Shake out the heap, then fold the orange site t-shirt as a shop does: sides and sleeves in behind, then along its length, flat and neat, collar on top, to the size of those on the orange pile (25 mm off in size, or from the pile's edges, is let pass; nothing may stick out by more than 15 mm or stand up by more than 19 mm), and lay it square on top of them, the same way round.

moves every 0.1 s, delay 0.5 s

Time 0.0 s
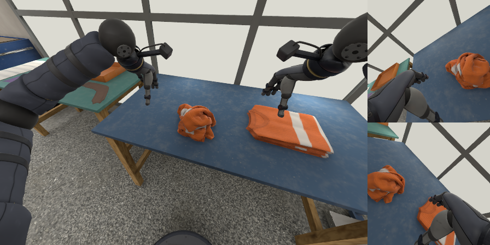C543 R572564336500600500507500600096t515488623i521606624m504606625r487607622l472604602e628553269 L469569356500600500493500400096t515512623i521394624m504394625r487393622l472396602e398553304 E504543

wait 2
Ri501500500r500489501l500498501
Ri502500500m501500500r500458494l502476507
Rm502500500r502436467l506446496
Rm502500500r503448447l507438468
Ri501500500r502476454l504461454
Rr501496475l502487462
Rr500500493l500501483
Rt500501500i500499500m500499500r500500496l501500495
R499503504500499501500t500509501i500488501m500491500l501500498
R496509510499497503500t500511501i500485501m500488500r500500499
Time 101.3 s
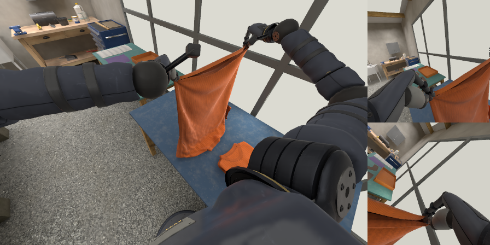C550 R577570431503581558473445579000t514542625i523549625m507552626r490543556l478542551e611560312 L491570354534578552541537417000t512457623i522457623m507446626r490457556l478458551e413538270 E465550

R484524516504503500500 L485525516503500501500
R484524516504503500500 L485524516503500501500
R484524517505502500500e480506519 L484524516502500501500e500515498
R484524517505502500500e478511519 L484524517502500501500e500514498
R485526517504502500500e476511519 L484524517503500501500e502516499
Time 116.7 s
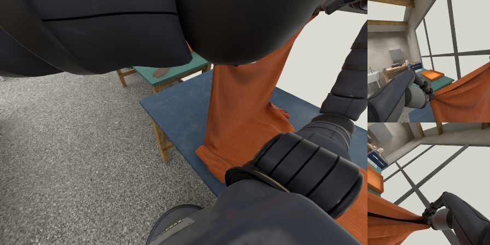C550 R610527392515567573484429569000t514542625i523549625m507551626r490543556l478542551e609582307 L519527321533573560534550420000t512457623i522457623m507446626r490457556l478458551e431513267 E465550

R503500496 L502500497 B503500500
R502499497
L500499498
R500499499
hold
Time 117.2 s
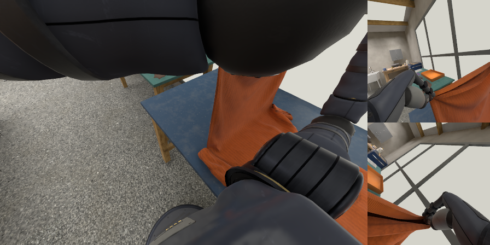C550 R612527389515567572484429569000t514542625i523549625m507551626r490543556l478542551e609583306 L521527318533573560534550420000t512457623i522457623m507446626r490457556l478458551e433512267 E465550

L500500500
hold
hold
hold
hold
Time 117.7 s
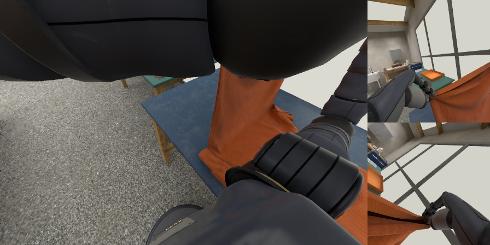C550 R613527388515567572484429569000t514542625i523549625m507551626r490543556l478542551e609583306 L521527317533573560534550420000t512457623i522457623m507446626r490457556l478458551e433512267 E465550

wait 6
Re504499494
Re509495488
Re511493485
Re511493484
Re510492485
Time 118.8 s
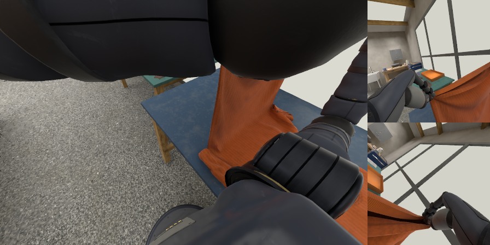C550 R613527388515567572484429569000t514542625i523549625m507551626r490543556l478542551e609583306 L521527318533573560534550420000t512457623i522457623m507446626r490457556l478458551e433512267 E465550

Re510491485
Re510491484
Re509491484
Re509490483
Re509488483
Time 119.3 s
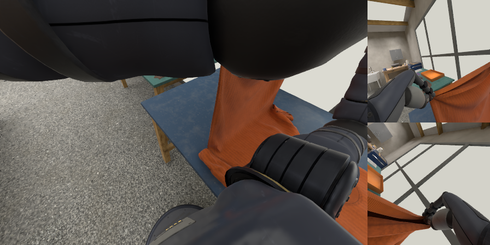C550 R613527388515567572484429569000t514542625i523549625m507551626r490543556l478542551e615580298 L521527318533573560534550420000t512457623i522457623m507446626r490457556l478458551e433512267 E465550

Re508488484
Re507488485
Re507487484
Re507484483
Re507481481
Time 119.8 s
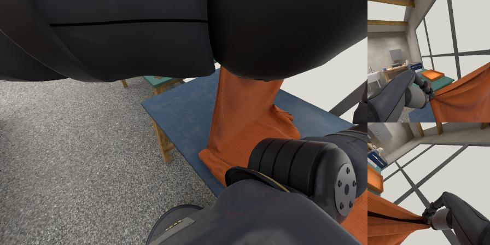C550 R613527388515567572484429569000t514542625i523549625m507551626r490543556l478542551e620574289 L521527318533573560534550420000t512457623i522457623m507446626r490457556l478458551e433512267 E465550

Re506481481
R500500499e505480481
Re504479482
Re503479484
R500500500e501476484
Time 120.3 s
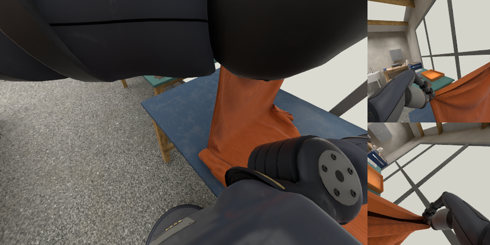C550 R613527388515567572484429569000t514542625i523549625m507551626r490543556l478542551e624566280 L521527318533573560534550420000t512457623i522457623m507446626r490457556l478458551e433512267 E465550

Re500472483
Re499472483
Re499481488
hold
hold
